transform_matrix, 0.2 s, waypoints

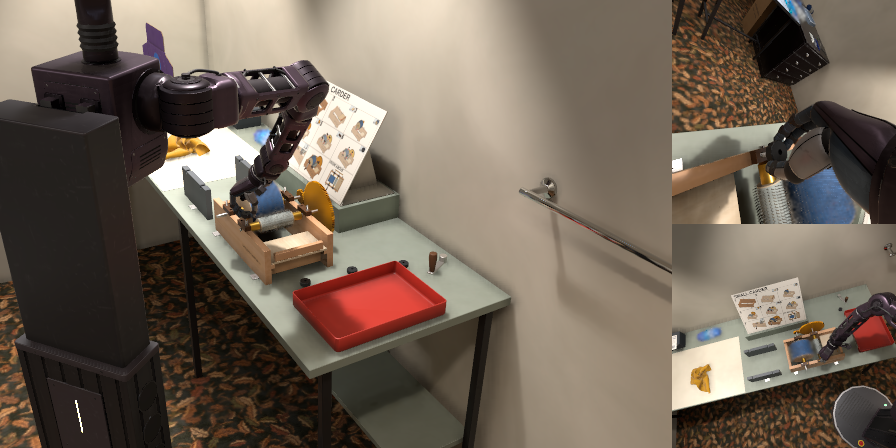R 468 -41 152, 18 0 -98, -3 100 0, 21, tips 12 19 104, 20 53 105, 5 52 105, -8 36 47, -18 35 43. Base. Camera -933 -845 963, 82 32 -47, 37 -93 1
matrix: -0.984 -0.034 0.176 0.468 -0.033 0.999 0.005 -0.041 -0.176 -0.001 -0.984 0.152; gripper: 0.021; thumb: 0.012 0.019 0.104; index: 0.020 0.053 0.105; middle: 0.005 0.052 0.105; ring: -0.008 0.036 0.047; little: -0.018 0.035 0.043
base: 0.000 0.000 0.000

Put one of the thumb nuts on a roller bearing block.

matrix: -0.983 -0.033 0.178 0.471 -0.033 0.999 0.002 -0.038 -0.178 -0.004 -0.984 0.144; gripper: 0.006; thumb: 0.013 0.030 0.102; index: 0.019 0.048 0.104; middle: 0.005 0.047 0.103; ring: -0.009 0.036 0.047
base: -0.001 0.000 0.000
